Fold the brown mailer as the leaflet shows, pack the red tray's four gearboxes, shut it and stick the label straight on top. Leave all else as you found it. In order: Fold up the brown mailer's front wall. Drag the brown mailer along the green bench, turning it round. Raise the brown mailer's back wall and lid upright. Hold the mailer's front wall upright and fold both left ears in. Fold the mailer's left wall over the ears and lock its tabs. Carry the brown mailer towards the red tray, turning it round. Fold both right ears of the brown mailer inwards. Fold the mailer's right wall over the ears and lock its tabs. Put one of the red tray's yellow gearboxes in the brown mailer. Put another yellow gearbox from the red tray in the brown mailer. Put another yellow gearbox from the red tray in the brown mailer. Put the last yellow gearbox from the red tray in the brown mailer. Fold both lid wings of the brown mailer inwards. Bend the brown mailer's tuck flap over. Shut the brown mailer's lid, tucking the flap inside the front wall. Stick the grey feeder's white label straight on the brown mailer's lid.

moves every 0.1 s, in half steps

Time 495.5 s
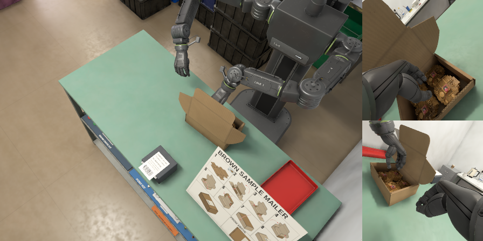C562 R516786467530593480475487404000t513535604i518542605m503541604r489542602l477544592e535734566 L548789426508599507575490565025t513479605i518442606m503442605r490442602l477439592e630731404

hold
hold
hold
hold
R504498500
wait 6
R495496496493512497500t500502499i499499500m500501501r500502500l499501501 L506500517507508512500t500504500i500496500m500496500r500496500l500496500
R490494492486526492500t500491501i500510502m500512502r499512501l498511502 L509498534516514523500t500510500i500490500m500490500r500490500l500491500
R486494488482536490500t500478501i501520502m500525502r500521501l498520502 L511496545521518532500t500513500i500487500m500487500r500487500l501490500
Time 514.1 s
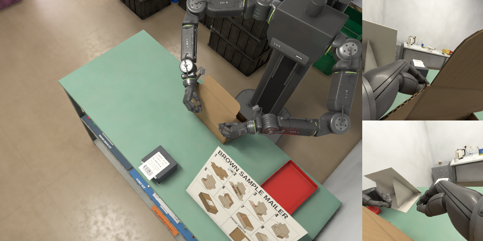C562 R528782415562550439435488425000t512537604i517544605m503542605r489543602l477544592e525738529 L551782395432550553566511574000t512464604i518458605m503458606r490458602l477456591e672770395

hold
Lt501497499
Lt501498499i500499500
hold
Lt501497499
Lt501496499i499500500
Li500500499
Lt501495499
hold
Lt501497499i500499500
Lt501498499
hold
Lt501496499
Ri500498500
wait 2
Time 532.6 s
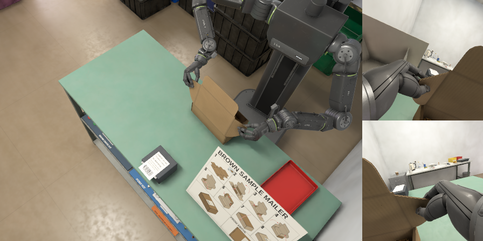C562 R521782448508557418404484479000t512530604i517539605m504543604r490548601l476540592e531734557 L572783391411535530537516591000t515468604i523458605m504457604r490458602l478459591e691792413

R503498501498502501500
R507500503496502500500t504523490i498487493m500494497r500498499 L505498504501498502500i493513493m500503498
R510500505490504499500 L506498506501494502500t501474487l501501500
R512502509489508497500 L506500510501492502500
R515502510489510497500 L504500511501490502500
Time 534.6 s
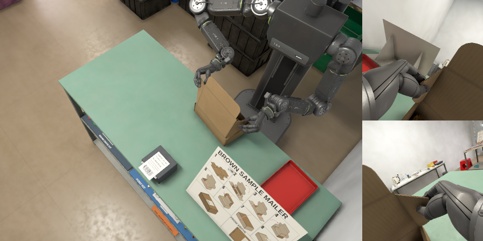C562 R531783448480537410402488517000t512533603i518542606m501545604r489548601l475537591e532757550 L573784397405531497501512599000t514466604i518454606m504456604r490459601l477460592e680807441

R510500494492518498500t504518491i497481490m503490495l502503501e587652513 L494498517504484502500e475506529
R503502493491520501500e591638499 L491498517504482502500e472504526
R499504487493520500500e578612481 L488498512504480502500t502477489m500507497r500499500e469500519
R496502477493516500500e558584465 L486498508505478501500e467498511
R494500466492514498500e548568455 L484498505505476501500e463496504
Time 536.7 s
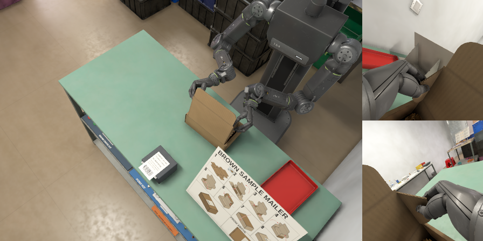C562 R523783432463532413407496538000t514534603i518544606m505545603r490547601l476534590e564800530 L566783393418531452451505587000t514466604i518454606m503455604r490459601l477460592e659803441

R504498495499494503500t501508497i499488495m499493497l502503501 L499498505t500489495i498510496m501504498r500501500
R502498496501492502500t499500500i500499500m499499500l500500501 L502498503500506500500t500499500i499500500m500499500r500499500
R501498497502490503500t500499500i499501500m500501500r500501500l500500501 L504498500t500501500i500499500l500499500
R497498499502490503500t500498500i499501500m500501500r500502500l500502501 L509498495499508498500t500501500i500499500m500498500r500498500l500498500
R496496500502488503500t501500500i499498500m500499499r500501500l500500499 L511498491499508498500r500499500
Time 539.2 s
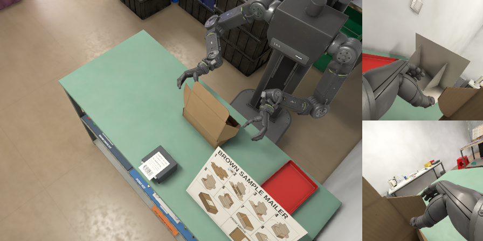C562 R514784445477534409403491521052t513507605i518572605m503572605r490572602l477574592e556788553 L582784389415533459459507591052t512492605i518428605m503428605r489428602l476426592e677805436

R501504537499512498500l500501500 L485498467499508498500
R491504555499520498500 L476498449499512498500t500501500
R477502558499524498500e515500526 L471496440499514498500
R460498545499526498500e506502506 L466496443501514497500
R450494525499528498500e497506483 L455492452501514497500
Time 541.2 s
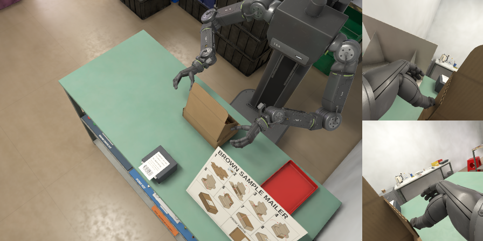C562 R511783444490538408401486505055t512506605i518574605m503573605r490574602l477575592e549780557 L563783384408539509516515598055t512494605i518426605m503427605r489426602l477426592e679791411

R520496472506456506500 L480496514495538496500
R517496478505466504500 L484496512495532496500
Rt501497500 Lt501503499
hold
L501496502500502500500
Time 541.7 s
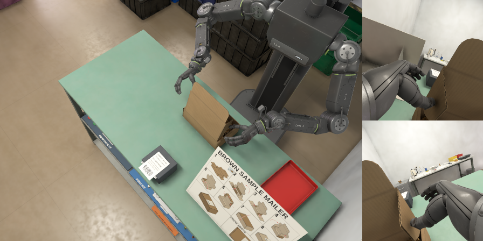C562 R514783440509541409403484483055t512506605i518574605m503573605r490574602l477575592e544773558 L559783387413542525534517592055t512494604i518426605m503427605r489426602l477426592e680784404

hold
Rt502497499
hold
R504498491502492499500 L498498504501506497500t502502501
R509496476504478500500t502498500 L486498508501516495500
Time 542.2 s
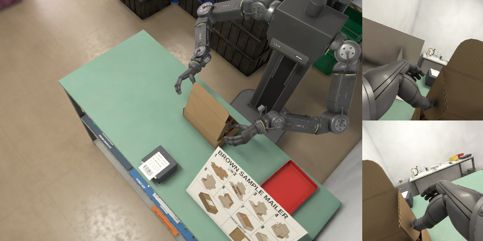C562 R515783439511542410403484481057t512504604i518574605m503573605r490574602l477575592e544772558 L559783387414542527537516592056t512495604i518426605m503427605r489426602l477426592e680784403

R513494464507466500500 L476496514500528493500t503502501
R517494462508460502500 L471496518498538492500
R520496463507456503500t501503501i500499500m500499500r500498500l500498500 L469496523496544493500t501499500i499501500r500502500l499501500
R526496466507454503500t501509500i500495500m500498500 L473496528494546494500t500492500i499504500m500502500
R526496466505456504500t501514500i500493500m500496500r500495500l500496500 L474498530495544496500t500486499i500507500m500504499r500505500l500503500
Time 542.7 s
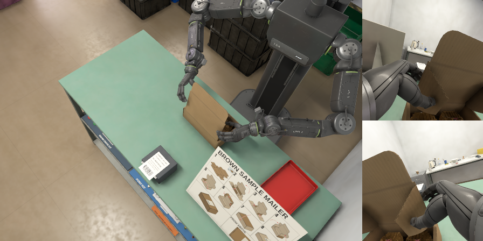C562 R519783432535546418413484454053t512507604i518572605m503572605r490573602l477572593e535761552 L553783392426547548560515578054t513494605i517428605m503427605r489427602l477428593e675768392

R523496468505460504500t501519498i500490499m500494499l499499499 L474498530496540498500t501482498i500509499m500506499l500501499
R517496471505466504500t501513499m500494500r500494500l499497499 L478498518495532496500t501488498i500508499m500506499r500506500l500503499e414316470
R511496472505476504500t501509499i500494500m500495500r500492500l499496498 L479496508495522496500t501497500i500504500m500504500r500507500l499504498e418346491
R509494476502486503500t501501500i500497500 L483496503497514495500t501496500i500508500m500506500r500507500l499506498
R510496482t501503500i500494500m500495500r500492500l500494499 L488496507t501495499m500505500r500507500l499505499
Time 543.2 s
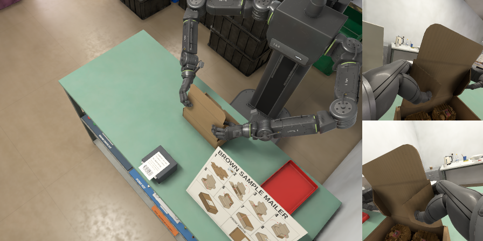C562 R523782425552549430427483434028t512522603i518562605m503564605r490562602l477564592e527744542 L547783396439549562577516562029t512479604i517439605m503436604r489437602l477437592e661737387

R512498488t501504500i500494500m500495500l500495500 L492498510499502498500t501492499i500506499m500505500r500506500l500505500
R509498492t502506499r500496500l500495500 L496498509t502491498i500506499m500505500r500505500l500505500
R510498494500502500500t502508498i500494499m500496499r500496500l500496500 L497498511500498500500t502491498i500506499m500504500r500504500
R509498495500504500500t502509498i500493499m500495500r500496500l500496500 L498500508500498500500t502495499m500503500r500504500l500503500
R509500495m500496500 L498500508t501500501i500503500l500503500
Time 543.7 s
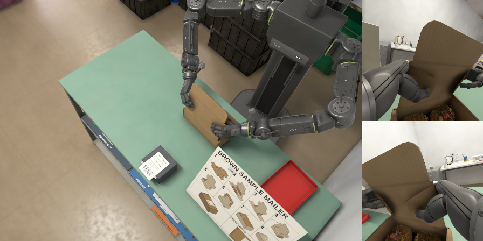C562 R524782423551549430426484435015t512528603i518556605m503557604r490555602l477556592e527746541 L546782398439550562577516562016t513472602i517444604m504443604r489445602l477443592e659736387

R509500495i500495499m500497500r500498500l500498500 L498500508500498500500m500502500r500503500l500503500
R508498493500502500500t501506498i500495498 L498498508t501499500i500502500
R508498493t501507498i500494498m500498499 L500500507500496500500t501497499m500502500r500503500l500502500
R508498493500502500500 L499498505t501495499i500502500m500502500l500502500
Rt501506498i500494499m500497499r500497500l500497500 Lt501494499i500503500m500502500r500502499
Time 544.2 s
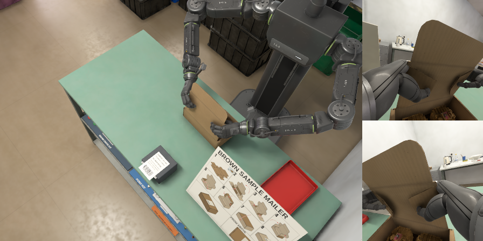C562 R524782422550549429425484436007t512533601i518552603m503554604r490554602l477555592e527749541 L545782398438550561576516564014t513472603i517446605m504445604r489448602l477447592e660740387

R506498499m500497500 L500498504t501493498i500504499m500502500r500503499
Rt502506498i499494499r500497500 Lt501492498i500505499
Rt502507498i499493498m500498500r500497500l500498500 Lt501492497i500505498m500502499
Rt502508498m500497500r500498499 Lt502493497r500502500
Rm500497499r500498499l500498500
Ri500493498r500498499 Lt502491497i500506499m500503500l500502500
Rt502509497i500492498m500497499 Lr501503499
Ll500502500
Rl501499500 Lt502489497i499507498m500503499l500502500
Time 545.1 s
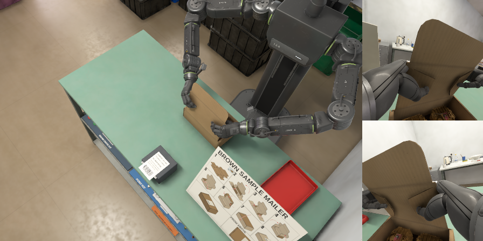C562 R525782422550549429425484436005t512533602i517551604m503551604r489551602l476551592e528749541 L545782398438550561576516564006t513469602i517450604m504450604r490451602l476450592e660741387

Rt502510497m501496499l501498500
Ll500502500
Lt502488496i500507498m500503499
hold
Re503514498 Ll501501500
Re507526500 Lr500502500
Re511538498
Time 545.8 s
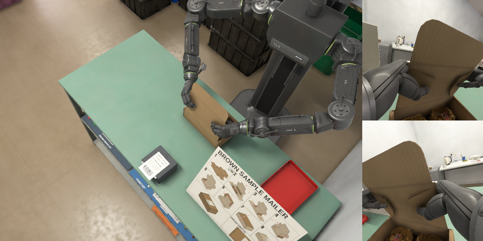C562 R524782422550549429425484436005t512533603i517550604m504551604r489551602l477550592e528751541 L545782398438550561576516564006t512469603i517450605m503450604r490450602l477451592e660741387

R508500498e514548501
Re519558500
Ri500492498m500495498l499498499e525570499
Re532580495
Re540588490
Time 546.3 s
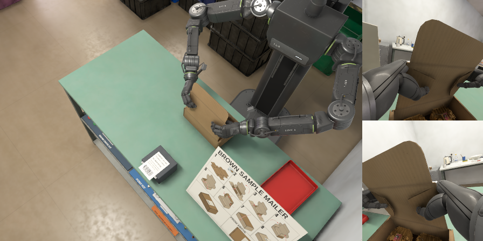C562 R525782422550550429425484436005t512532603i518550605m504550604r489550602l476549592e532763542 L545782398438550561576516564006t512469603i517450605m503450604r490451602l477451592e660741387

Re550596482
Re558602472
R506500499e564600464
Re550574467
Rl501499500
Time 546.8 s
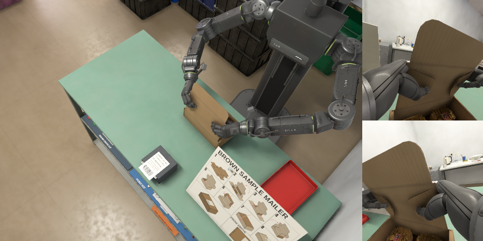C562 R525782422550549429425484436005t512532603i518550605m504550604r489550602l476549591e543782538 L545782398438550561576516564006t512469603i517450605m503450604r490451602l477451592e660741387

Lm500504499r500503499l499501500
hold
hold
Rt503516494i499491497m500494497 Lt503483493i500509497m501505498
Rt505528485i499483493m500490495r501497499l501498500 Lt505470484i499517493m501508496r501505498l501501499
Rt507535477i499479489m500488493r501495498 Lt507464476i499521490m501511495r501506498l501502499
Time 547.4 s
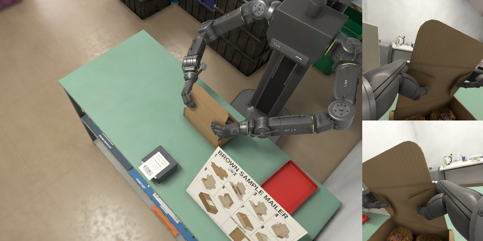C562 R525782422550549429425484436004t512533603i519550605m503550604r490550602l477549592e545783537 L545782398438550561576516563005t512468603i515451604m504451604r490451602l476451592e660741387

Rt505528484i499483492m501491495r500496499 Lt507464475i500521489m500511494
Rt501510496i499494498m501497499r500499500l500499500 Lt508463475i502523489m500512494
R507500500t500499500i499500500m501500500r500501500l500500499 Ll500503500
Rt499498500i497501500m500501500r500502500l499502500
R503500505t500501500i499499500m500499500r499500500l499500500
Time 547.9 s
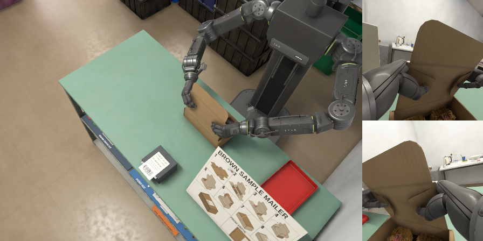C562 R525782422550549429425484436008t512531603i518551605m504551604r490551602l476550592e545783537 L545782398438550561576516563004t513468603i516451605m503451604r490452602l476452592e660741387

R483500529502500499500t500501500i500499500m499500500r500501500l500501500 L500502504
R456500559503500498500t500498500i500502500m500502500r500503500l500503500 L500504504
R437492582512504504500t500489500i500509499m500510499r500509500l500511500 L501508502
R435478586514508512500t500494500i500503499m500504500r500502500l500506500 L502510503
R451450562508510525500t500491501i500506500m500506501r500505500l500508500
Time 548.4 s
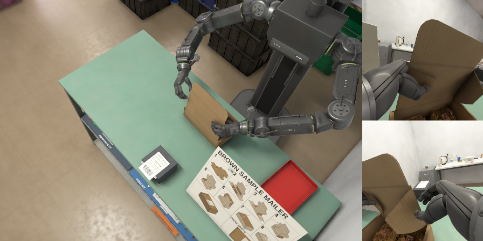C562 R516781434548554430424485437021t512524603i518557605m503558604r489557602l476558592e542777547 L545782399438550561576517563004t513468603i516451605m503451604r490452602l476453592e660741387

R468424533496510533500t500490501i500508501m500508501r500509500l501510500 L501512502
R481408511486508539500t500489500i500510500m500509500r500511500l501510500
R487402501483506541500t501492500i500507500m500507500r500508500l501507499 L500512500502498499500
R492400495481506542500
R500400488481506542500
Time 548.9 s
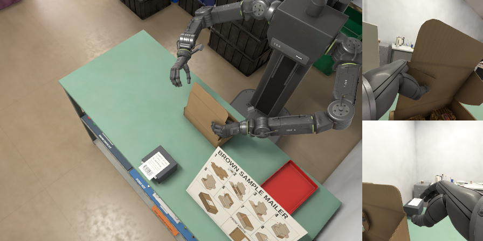C562 R510763438527559424428460443043t513512604i518567605m503567605r489567602l477569592e540771551 L545783399438549561575517563004t514468603i516451605m503451604r490452602l476452592e660742388

R509402480480506540500
R518406475480506540500
R525412468480506540500 Lt505464475m501512494l500502499
R533418462480506540500
R544436453481506542500
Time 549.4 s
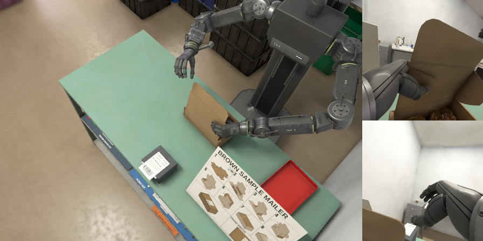C562 R514741431504551414444430456044t513511604i518567605m503568605r489568602l477569591e539774543 L545783399438549561575517563004t514468603i517451605m505451604r490452602l477452592e660742388

R555452444481506542500
R563476439481506542500
R569492435480506540500
R571506436480506540500
R573510435480506540500
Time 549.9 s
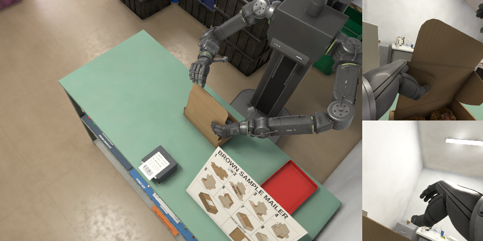C562 R527737417486537408467411469044t513511604i518567605m503568605r489568602l477570591e546786525 L545783399438549561575517563004t514467603i517451605m505451604r490452602l477452592e660742388

R571512436480506540500
R566514439481506539500
R546520456489504528500
R523526477
R508524498498500504500
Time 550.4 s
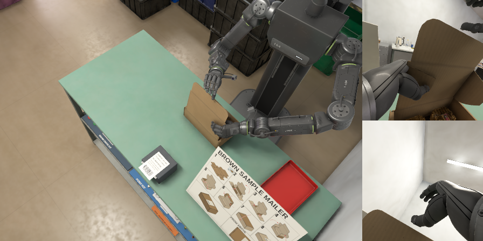C562 R538741407476524406487403479044t513511604i518567605m503568605r489568602l477569591e559796514 L545783399438549561575517563004t514467603i517451605m505451604r490452602l477452592e660742388

R504520507
R509516511502498496500 Lt504464476m499513493r500505498l500503499
R512514512507500491500
R514516512512500486500
R514520512518500480500t500495501
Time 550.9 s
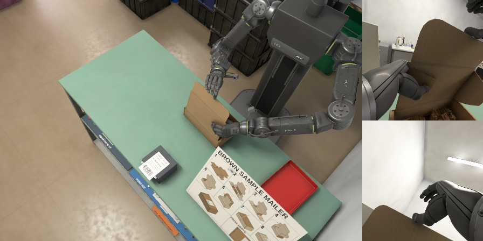C562 R540744410477528407482405475037t513517604i518567605m503568605r489568602l477570591e562797516 L545783399438549561575517563004t514468603i517451605m506451604r490452602l477452592e660742388

R512524512525500471500t500493501
R511528510529500466500t500489501 L498510501
R511534510531500465500t499485501
R512542509532500464500t499482501
R508550505532500464500t498478501 Lt506463475i500520490l501504499
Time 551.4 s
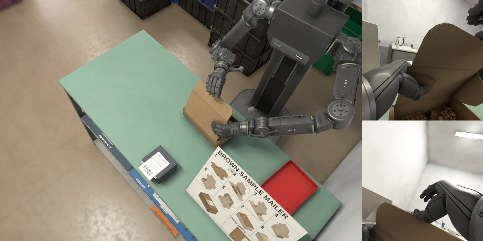C562 R543748413486549414463417459031t515524603i518567605m503568605r489568602l477570591e561797516 L545783399438549561575517563004t511469603i517453604m506452604r489450603l476450592e659742388

R501554497534500463500t497475500
R495554491534500463500t495475499 Lt508461474i500518490
R489558486534500463500t492480498
R490548487531500463500t493489498 Lt509461474i500516492
R490542492529500464500t495493499 Lt510460473
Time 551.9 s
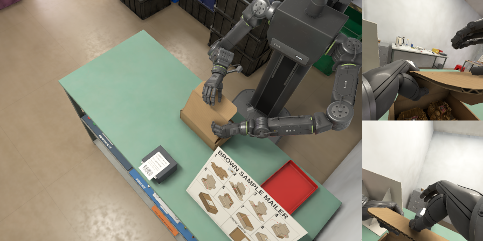C562 R542760412503570429443443441052t513503604i518568605m503568605r489568602l477570591e558795512 L545784399438550561576517563004t510471604i517455603m506453603r489450603l477450592e660743388

R490538492532500464500t495495499e474474476
R490536492532500464500t495496499e457460486
R489532490532500464500t494499500e442446493
R489528493531500465500t495501500e440444497 Lt511459472l499505499
R492520495522500478500t495503500e457458498
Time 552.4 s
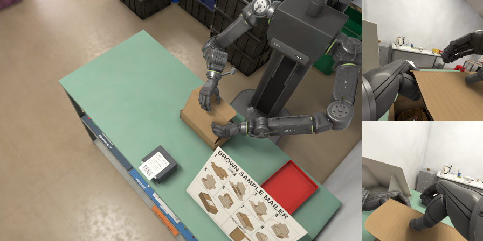C562 R541767410526581448431478431051t513504604i518568605m503568605r489568602l477570591e549786508 L545784399438550560575517563004t510471604i516455604m506453603r489450603l477450592e660743388

R495510499512500488500t495504499
Rt495505499
Rt495506500
Rt494506500
Rt494507500
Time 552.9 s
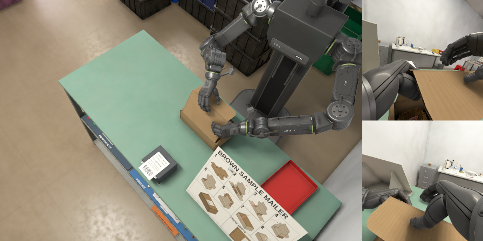C562 R541768410529582451430483430049t514506604i518568605m503568605r489568602l477570591e546783508 L545784399438550561575517563004t510470604i516455604m506453603r489450603l477450592e660743388

R500504500t494508500 Lt512459471m498512493l499506499
Rt494509499
Rt494509499
Rt494509499
Rt494509499 Lm499512494l499504499
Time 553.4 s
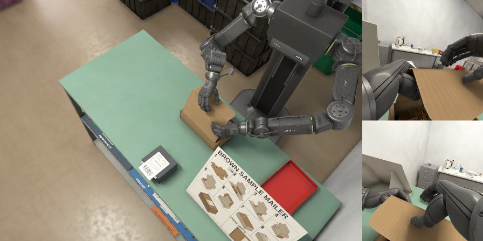C562 R541768410529582451430483430046t513509604i518568605m503568605r489568602l477570591e546783508 L544784399438550560575518563005t511470603i516454604m505452604r489450603l476450593e660743388

hold
hold
Rt494508500
hold
Rt495508500
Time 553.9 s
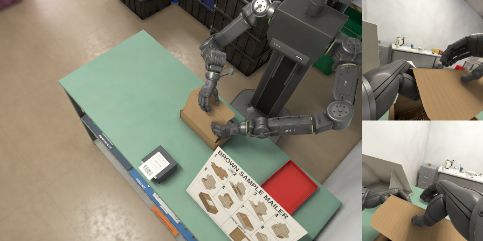C562 R541768410529582451430483430044t512511605i518568605m503568605r489568602l477570591e546783508 L544784399438550560575518563005t511470603i516454604m505452604r489450603l476450593e660743388

Rt495508499 L502502503t511460473l500505499
Lt506479491i500508497m499506497r500503499l500502499
L505500504t500501500i500500501m500501500r500499500l500499500
Li500499500m500499500
Rt496506499 L506502506i500501500m500501500r500501500
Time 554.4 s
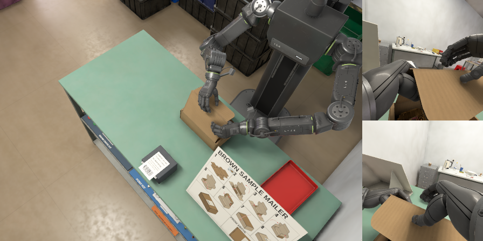C562 R541768410529582451430483430043t512512605i518568605m503568605r489568602l477570591e546783508 L545783399438550561575517564009t511472604i516451605m505450605r489448603l477448593e660743388

L511502496498500504500i500501499m500500499r500501500l501500500
L524502481492498510500t501500499i500500499m500500499r500499500l500499500
L534502468486496515500t501508500i500493499m500493500r501494499l499490499
Rt496504499 L541502459485496518500i501491499m499492500r500493499l499491499
L552496450483492510500t501508501i501489500m499490501r500494499l500494499
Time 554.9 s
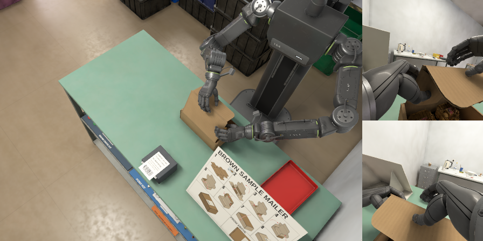C562 R541768410529582451430483430040t512515604i518568605m503568605r489568602l477570591e546783508 L550784393433549556572528563024t512480604i517444604m505443605r489442602l477439592e667749387

Rt497501499 L563488441481488500500t501506501i501494501m499495501
Rt497500500 L564490452475490494500t501502500i501499501m499500500r500499500
Rt497500500 L554500477469504495500t500499500m499502500
Rt497499500 L542512503465516500500t500497500r500501500
L534516514464522503500
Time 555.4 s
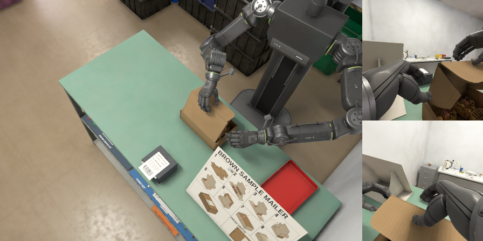C562 R541768410529582451431483430042t512513604i518568605m503568605r489568602l477570591e546783508 L562784386433560544573540556028t513481604i518441605m503441605r489441602l477439592e679748385

Rt498500500 L532520518464524503500
Rt498500500 L531518516464524503500
L529520517463526501500
Rt498500500 L529520517462526502500
L528522520462526502500
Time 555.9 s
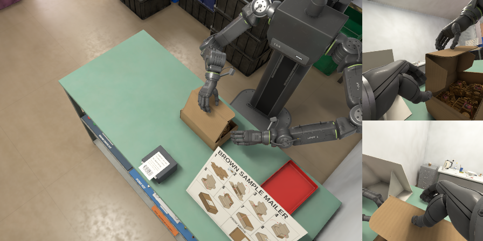C562 R541768410529582451430483430044t512511604i518568605m503568605r489568602l477570591e546783508 L568789389440570538580553528027t513480604i518441605m503441605r489441602l477439592e680741384

L528524520463524504500
L524526521464524503500
L518528522464524503500
L509530523464524503500
L500530523463524504500
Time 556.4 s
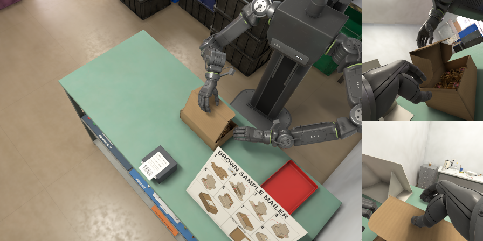C562 R541768410529582451431483430045t512510604i518568605m503568605r489568602l477570591e546783508 L573795393444578527581559498027t513480604i518441605m503441605r489441602l477439592e681740384

Rt498502500 L491530524463524504500
L486530523462524502500
L487524517471520501500
Rt499503501
hold
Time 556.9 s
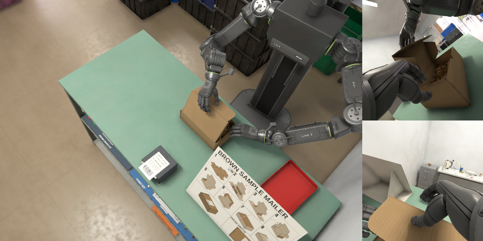C562 R541768410529582451430483430045t512510605i518568605m503568605r489568602l477570591e546783508 L570800396446582518578557474027t513480604i518441605m503441605r489441602l477439592e675741384

hold
L501498502
Rt498504499
L501508502
Rt499504499 L504520500
L504528500
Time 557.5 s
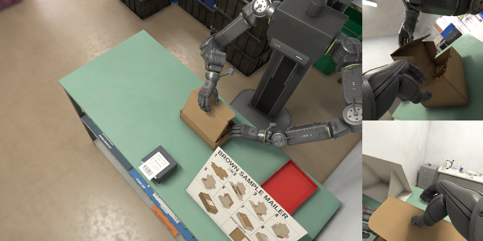C562 R541768410529582451431483430044t513511605i518568605m503568605r489568602l477570591e546783508 L571802396446582518578557474027t513480604i518441605m503441605r489441602l477439592e675742384

Ri500499500m500499500l500498500 L504526500
R503502501500500500500t500505500i500498500r500498500 L503520501
R504506502504500500500t501515498i499492499m500496499r500495500l500496500e491492505 L501516502
R506508506506500499500t502527494i499486498m500493499e485486507 L501514502
R506510506508500498500t504540484i499479495m500488497r500495500l499495500e482484509
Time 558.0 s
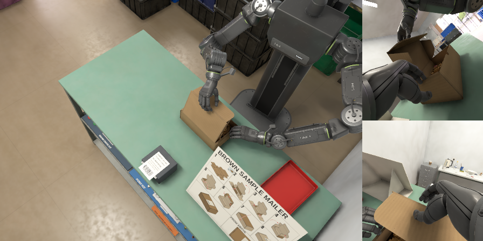C562 R541768411529583453431485430026t515522603i517560604m503564605r489564602l477566591e545782509 L571805396445581518577558474028t513480604i518438605m503441605r489441602l477439592e675745385

R506512506508500498500t502531487i500483495m500488497e485484507 Li500504500
R505512504510500497500t496484505i501506502m500502501r500499500l500499500e485484507 Li500505500
R507508508510498497500t497478510i501507503m500504503r500496500l500496500e485482507 Li499506500
R507506508510498497500t497484507i500502501m500503502e484482505 Li499507500
R508510509507500503500i500498500e482482513 Li499507499
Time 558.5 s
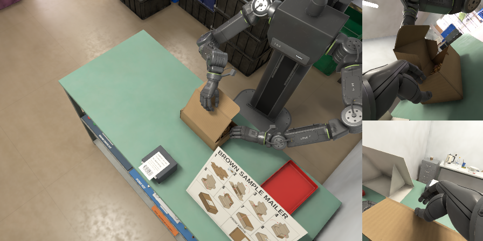C562 R543771412532586459431492428016t514529603i518555605m503559605r489558602l477560591e542778510 L571805396445581519577559474028t513480604i518438606m503441605r489441602l477439592e675745385

R512514512503502512500t499496501i500499500m500498500e480482521 Li499508499
R514518512501502521500t499492501i500503500m500499500r500501500l500501500e479480527
R515522514500502523500i500503500r501500500l500500501e480480526 Li500509499
R517524513500502523500t498491501i500503500m500501500r500501500l500501500e482480525 Li500509499
R518526515501502525500t497492501e482480525 Li500510499
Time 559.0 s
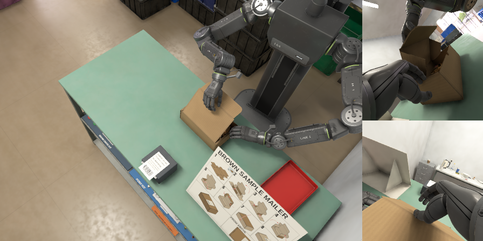C562 R546775415517590459431482430023t514523604i518558605m503558605r490558602l477560592e538774515 L571805396444581519577559474028t513480604i518439606m503441605r489441602l477439592e675745385

R519526516499502526500t497493501l500501500e491488520
R521528515498502527500t497494501e499502514 Li500510498
R523534519494504529500 Li500511498
R527544521490506534500
R523540519490504530500 Li499511498
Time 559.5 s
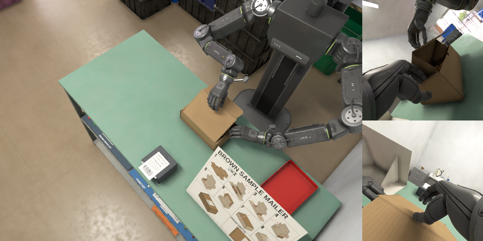C562 R550781418498590457435466432028t512518605i518558605m503559605r489559602l477561592e538775519 L571805396444581519577559474028t513480604i518439606m503441605r489441602l477439592e675745385

R514526512
Li499512497
R501504502501500502500t499498500
Li500512497
Rt499499500 Li500512497
Li500513497
hold
Rt499499500
R498502501t499500500
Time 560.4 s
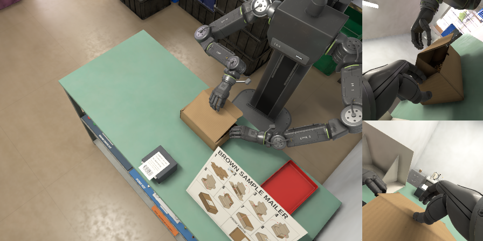C562 R551784420491589455437459434027t512519604i518558605m503559605r489559602l477561592e539778521 L571805396444581519577559474027t513480604i518440605m503441605r489441602l477439592e675745385

Li499514497
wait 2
R500500500t499498500i500501500m500501500r500502500l500501500
R502494503505500490500t500496500i500503500m500503500r500503500l500503500
R507488508511500479500t500495500i500504500m500503500r500503500 Li500515497
R511482510513498471500t500493500i500504500m500504500r500504500l500504500e480470491
R512480512515498470500t500493500e472456489
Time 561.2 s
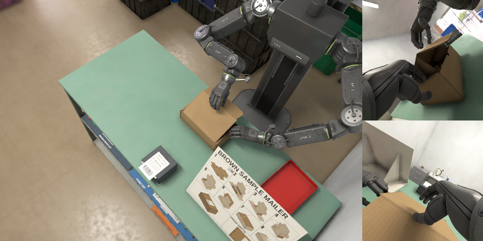C562 R552783421499591459434469432033t512517604i518562605m503562605r489562602l477564592e538776520 L571805396444581519577559474027t513480604i518441606m503441605r489441602l477439592e675745385

R509480511516498469500t500492500i500504500m500504500r500504500l500504500e467446492
R509480511516498469500t500494500e470446492 Li499515496
R509478511518498468500t500493500i500504500m500504500r500504500l500504500e473446493
R509480511516498472500m500503500e476450496
R507486508511498479500t500493500i500505500m500505500r500505500l500505500e481460500 Li500515496
